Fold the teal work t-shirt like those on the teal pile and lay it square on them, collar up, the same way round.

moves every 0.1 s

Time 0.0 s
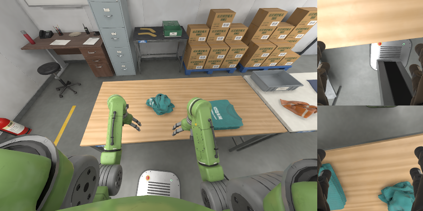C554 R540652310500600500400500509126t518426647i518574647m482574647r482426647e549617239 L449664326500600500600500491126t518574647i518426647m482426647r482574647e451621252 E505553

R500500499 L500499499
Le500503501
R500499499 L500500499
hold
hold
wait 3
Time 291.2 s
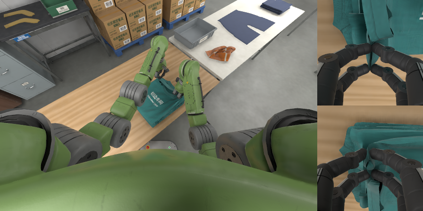C566 R535659341500600505426504433000t519490644i518506644m482508644r482493644e546618264 L501659380501600501420501440000t518509645i518495643m482493644r482508644e473600307 E500566

R508519505497500500500 L508519505
R507519505498500500500 L507518504
R506516504498500500500 L505516503
R504512503 L504512503501500500500
R502508501 L502508501
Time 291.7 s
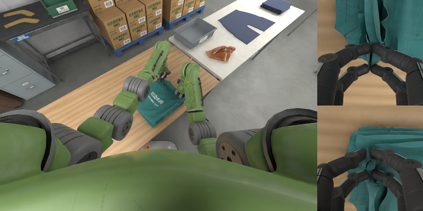C566 R539669343500600500426500432000t519490644i518506644m482508644r482493643e546621268 L504669383500600500420500440000t518509645i518495643m482493644r482508644e476598311 E500566

R501505500500500500500 L501504500
L500501499
hold
hold
hold
R500500499 L500500500
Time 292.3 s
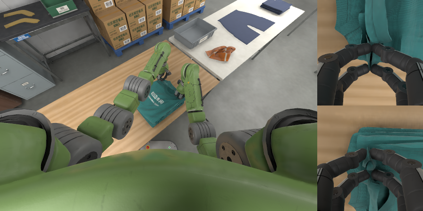C566 R539670344500600500426500432000t519490644i518506644m482508644r482493643e546621268 L505670384500600500420500440000t518509645i518495643m482493644r482508644e476598312 E500566

R501501500 L501501500
R502502500500501499500 L502502501500499500500
R502503500 L503502502501498499500
R503503501501501499500 L503503502501498499500
R503503501 L503503502501498499500
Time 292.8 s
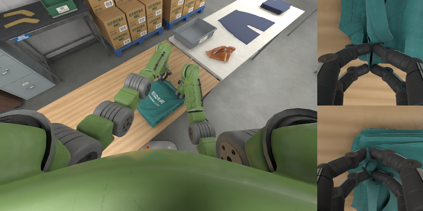C566 R541672345501600501425501434000t519490644i518506644m482509644r482493643e547622268 L507672385501600501421501438000t518509645i518495643m482493644r482508644e477597314 E500566

R502502500 L502502502
hold
R500501500 L500500500
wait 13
Li500529482
Rt500519490i500472482m500470482r500528483 L500500499t500478488i500528483m500531481r500469481
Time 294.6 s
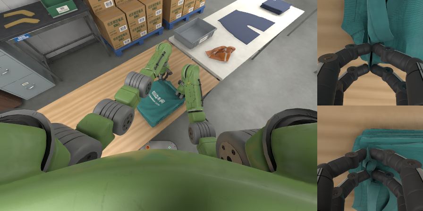C566 R541672345501600501425501434000t519490644i518506644m482508644r482493643e547622268 L507672386501600501422502438000t518509645i518495643m482493644r482508644e478596315 E500566

R501499500501500499500t500515493i500478487m500476487r500522488 Lt500484492i500521489m500523487r500476487
Rt500513494i500480489m500479489r500520490 L501499500t500497499i500503499m500506498r500494498
R501499500t500509497i500487494m500485493r500513494 Lt500506501i500490503m500493502r500507502
Rt500500501i500500499m500498499r500501500 L501499500501500499500t500507502i500488504m500491503r500508503
R501499501t500491502i500512502m500510502r500489502 L501499499t500512502i500483504m500486502r500513503
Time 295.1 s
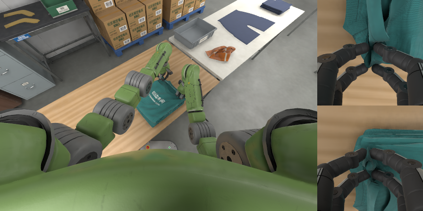C566 R542672345502600502425503434001t519490645i518507644m482509644r482492644e547622268 L508672387502600502422502438010t518514646i518488645m482488646r482512646e478595315 E500566

Rt500493502i500510503m500508503r500491503 L500498499t500507501i500493501m500493501r500507501
R501499500t500489502i500516503m500515503r500485503 L500498500t500511501i500493500m500493500r500508500
R501499500501500499500t500497500i500506501m500510501r500495501 Lt500506501i500499500m500498500r500502500
Rt500494500i500508500m500514500r500492500 L500498499t500509500i500495500m500495500r500505500
R500499499t500495500m500512500
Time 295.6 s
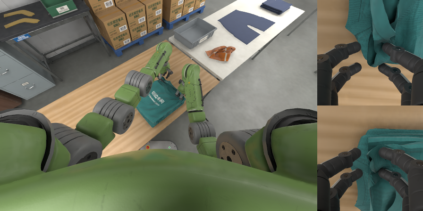C566 R543672346503600502425504434026t519479647i518521647m482523646r482479647e547622268 L508672387502600502422503438032t518526647i518478647m482478647r482522647e478595315 E500566

Rm500510500 Lt500505499
Rt500498500m500507500
Rm500504500 Li500502499m500502499r500498499
Rm500502501 Lt500493499i500510497m500510497r500490497
Rm500500501 Lt500486497i500519494m500519494r500481494
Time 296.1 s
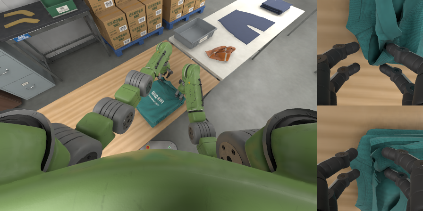C566 R543672346503600502425504434034t519475647i518525647m482531646r482475647e547622268 L508672387502600502422503438035t518529646i518478646m482478646r482522646e478594315 E500566

Rm500499501 Lt500480494i500525490m500525490r500475490
Rm500498501 L499499498t500487496i500516494m500517494r500483494
Rm500498500 Lt500495500i500505500m500505500r500495500
Rm500498500 Lt500502502i500496504m500500502r500499502
Lt500503503i500494505m500499502r500501502
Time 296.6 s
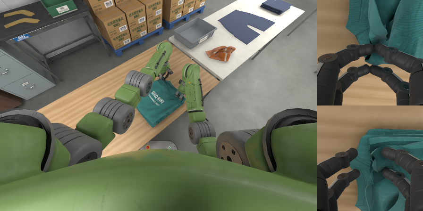C566 R543672346503600502425504434034t519475647i518525647m482527647r482475647e547622268 L508672387502600502422503438000t518513643i518497641m482493643r482507643e478595315 E500566

Rm500499500 Lm500499502r500501502
Rm500499500 Lt500502502i500496503m500498502r500502502
Rm500499500
Rm500499500 Li500498501
Rm500499500 Lm500499501r500501501
Rm500499500 Li500499501
L499499498501500499500t500501501i500499501m500499501r500502501
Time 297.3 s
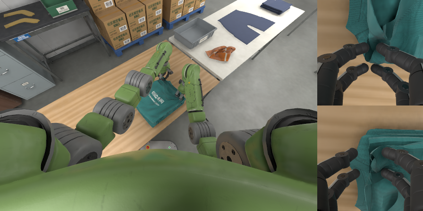C566 R543672346503600502425504434034t519475647i518525647m482525647r482475647e547622268 L508672387502600502422503438010t518516646i518490645m482490646r482509646e478595315 E500566

R500499500 L500499498i500499501
R501499501501500499500 L501499499
R502500502501500498500 L503499501501500498500
R504500504502500498500 L505499501502500497500
R506500506503500497500 L508500502503500497500
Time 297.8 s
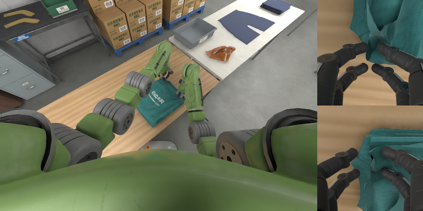C566 R544672347505600504425506434034t519475647i518525647m482525647r482475647e547622269 L510672388505600504422506438012t518517647i518489646m482490646r482510646e478596315 E500566

R508500507503500496500 L510499505503500496500
R509500507503500496500 L511499505503500496500
R509499508503500496500 L510499505503500496500
R509499508503500496500 L510499505503500497500
R508500508503500496500 L510499505503500497500i500494500m500494500r500506500
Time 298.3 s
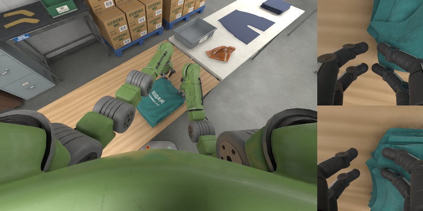C566 R549672352512599509426515434034t519475647i518525647m482525647r482475647e547623270 L516672391511599509422515439012t518517647i518489646m482490646r482511646e479594316 E500566

R508500507504500496500 L510499505504500496500t500505500i500489500m500488500r500512500
R508498507504500496500 L508498505504500495500t500508500i500486500m500486500r500514500
R506494504504500496500 L505495503504500495500
R503490502503500496500 L502490501504500496500
R501488501503500497500 L501488499503500497500i500498500
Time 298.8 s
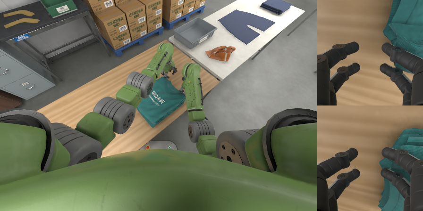C566 R553670356519597515428524435034t519475647i518525647m482525647r482475647e547623270 L521670394519597516424525440033t518524647i518475646m482476646r482525646e479597314 E500566

R500487500502500498500 L500486499502500498500
R500486499501500498500 L499486499501500498500
R500487499501500498500 L499486499
R500489499 L499489498501500499500
R499491499501500499500 L500490498
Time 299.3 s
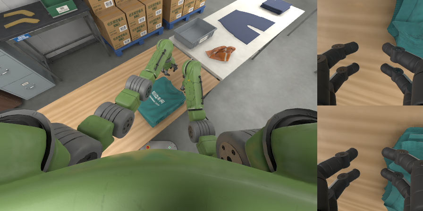C566 R554663356522596518428528436034t519475647i518525647m482525647r482475647e546622270 L521663395522596518425529441034t518525647i518475646m482475646r482525646e477599312 E500566

R499493499 L499494498
R499495499 L499495499500500499500
hold
hold
hold
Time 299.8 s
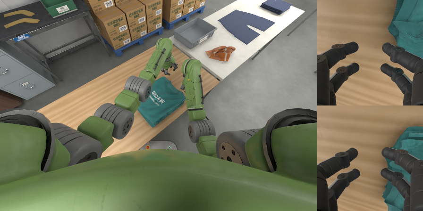C566 R554661356522596519429529436034t519475647i518525647m482525647r482475647e546621270 L521661395523596518425529441034t518525647i518475646m482475646r482525646e477599312 E500566

R500497499i500501500m500501500r500499500 L498496498501500500500t500501500
R501494498501501500500t500498500i500502500m500503500r500498500 L495493497t500503500i500498500m500498500r500502500
R502491496502502501500 L491487496502500501500
R503487495503502501500t500498500i500502500r500498500 L487481495504501501500t500503500i500497500m500497500r500503500
R504482494504502501500t500496500i500504500m500504500r500496500 L482475493505501501500t500503500i500496500m500496500r500504500
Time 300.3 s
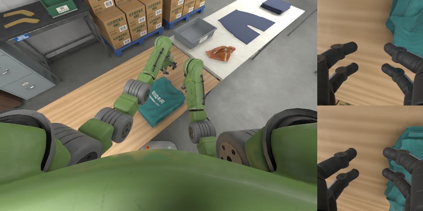C566 R555658355522595521427530439038t519473647i518527647m482527647r482473647e547621268 L518656394522595522424531442039t518528647i518473646m482473646r482527646e475602308 E500566

R505478493504503502500t500498500i500502500m500502500r500498500 L477472491505501502500
R507478493505504502500t500494500i500506500m500505500r500494500 L474472489506501502500t500505500i500495500m500495500r500505500
R507481493505504502500t500498500i500502500m500502500r500498500 L473475487506501502500t500503500i500497500m500497500r500503500
R507485493504504502500t500493500i500507500m500507500r500493500 L470480485505502503500t500506500i500494500m500494500r500506500
R508489493503504502500t500498500i500502500m500502500r500498500 L468485482504502504500t500502500i500497500m500497500r500503500
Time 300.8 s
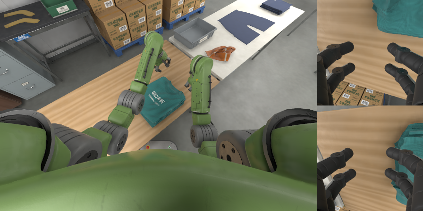C566 R559647352520594528422532446049t519467647i518532647m482532647r482468647e548620264 L504643388519593532422534448050t518533647i518467646m482467646r482533646e468609299 E500566

R508492493502503502500t500493500i500507500m500507500r500493500 L468488480503502505500t500506500i500493500m500493500r500506500
R507493494502503502500t500498500i500502500m500502500r500498500 L468490479502503505500t500502500i500497500m500497500r500503500
R506494494502503502500t500494500i500507500m500507500r500493500 L468491478501503505500t500506500i500494500m500494500r500506500
R506494494502503502500t500498500i500503500m500503500r500497500 L468492478501502505500t500502500i500498500m500498500r500503500
R506495494501502502500t500494500i500507500m500507500r500493500 L468493478502502504500t500506500i500494500m500494500r500506500
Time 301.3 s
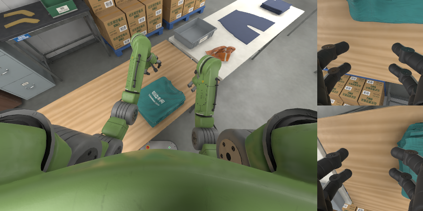C566 R563644350517594531418531452063t519460647i518539647m482539647r482461647e549620262 L486637377513592536417530453063t518540647i518461646m482461646r482540646e461614288 E500566

R506495494501502501500t500498500i500502500m500502500r500498500 L468494477501502504500t500502500i500497500m500497500r500502500
R507495495502503501500t500494500i500506500m500506500r500494500 L468495476501502505500t500506500i500494500m500494500r500506500
R506496495502503502500t500498500i500503500m500503500r500497500 L468495477501502504500t500502500i500498500m500498500r500502500
R506497494501502502500t500495500i500506500m500506500r500494500 L468496477501502504500t500505500i500495500m500494500r500506500
R506497494501502502500t500498500i500503500m500503500r500497500 L469496476501502504500t500502500i500497500m500497500r500502500
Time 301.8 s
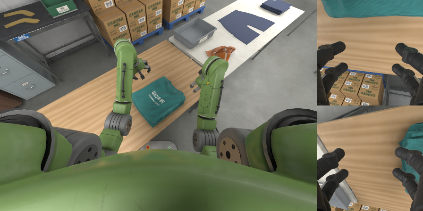C566 R566642347515593532415529457074t519455647i518545647m482545647r482455647e550620260 L469634365508592539413525457074t518545647i518455647m482455646r482545646e454618276 E500566

R506497494502503502500t500495500i500505500m500505500r500495500 L469497476501502505500t500505500i500494500m500494500r500506500
R507497494502503502500t500497500i500503500m500503500r500497500 L468498476501502505500t500502500i500498500m500498500r500502500
R507497494502502501500t500495500i500505500m500505500r500495500 L469498475502502504500t500506500i500495500m500495500r500506500
R507497494501502501500t500498500i500502500m500503500r500497500 L469499475502502504500t500502500i500498500m500498500r500502500
R507497493501503502500t500495500i500506500m500506500r500494500 L469500475501502504500t500506500i500494500m500494500r500506500
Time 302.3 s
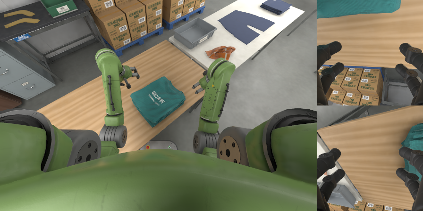C566 R570641345514593534412527462086t519449647i518551647m482551647r482449647e550621257 L452633352502591542410520462086t518551647i518449647m482449646r482551646e450621263 E500566

R507497493502503502500t500498500i500502500m500502500r500498500 L470500475500502504500t500501500i500498500m500499500r500501500
R507498493502503501500t500494500i500506500m500506500r500494500 L471500474499502505500t500506500i500494500m500494500r500506500
R507497493501504501500t500498500i500502500m500502500r500498500 L471500474499502505500t500501500i500499500m500499500r500501500
R508497492501504501500t500494500i500507500m500506500r500494500 L471500474499502504500t500506500i500494500m500494500r500506500
R508497492502504501500t500498499i500502499m500502499r500498499 L471500473499502504500t500501500i500499500m500499500r500501500
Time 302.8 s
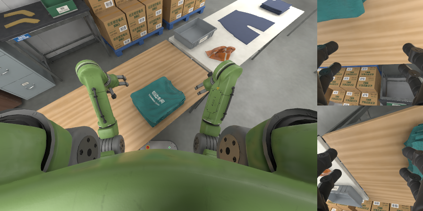C566 R574639341513592536409526469097t519443647i518557647m482557647r482443647e551621254 L435633338497591542407513466096t518556647i518444647m482444647r482556647e449623252 E500566

R508498492502504501500t500493499i500507499m500507499r500493499 L472500473499502504500t500506500i500493500m500493500r500506500
R508498492501504501500t500498500i500502500m500502500r500498500 L472501472499502504500t500501500i500498500m500498500r500501500
R508498491501504501500t500494500i500507500m500507500r500493500 L472501472499502504500t500506500i500494500m500494500r500507500
R500499499500500500500t499500500i500501500m500501500r500499500 L500499499500500500500t500501500i500499500m500499500r500502500
Rt500495500i500505500m500505500r500495500 Lt500506500i500494500m500494500r500507500
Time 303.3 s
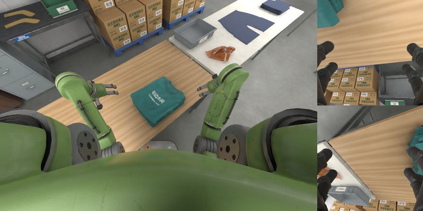C566 R577638339514592538407525474111t518436647i518564647m482564647r482436647e551622253 L424633328494591542405509469108t518563647i518438647m482438647r482562647e450623246 E500566

Rt500495500i500505500m500505500r500495500 Lt500506500i500493500m500493500r500507500
hold
L500500499
Rt500499500
hold
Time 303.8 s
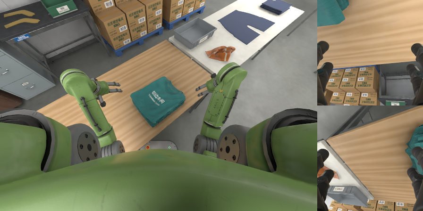C566 R577639339514592537407525473122t518431647i518569647m482569647r482431647e551622253 L426633329495591541406509468122t518569647i518431647m482431647r482569647e450623246 E500566

R500500499
hold
hold
hold
hold
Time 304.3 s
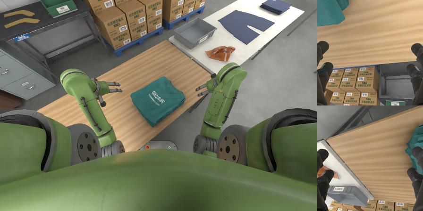C566 R577639339514592537407525473122t518431647i518569647m482569647r482431647e551622253 L426633329495591541406509468122t518569647i518431647m482431647r482569647e450623246 E500566

hold
hold
hold
hold
hold
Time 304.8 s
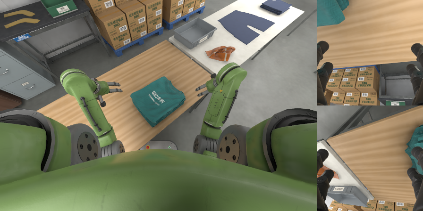C566 R577639339514592537407525473122t518431647i518569647m482569647r482431647e551622253 L426633329495591542406509468122t518569647i518431647m482431647r482569647e450623246 E500566

done
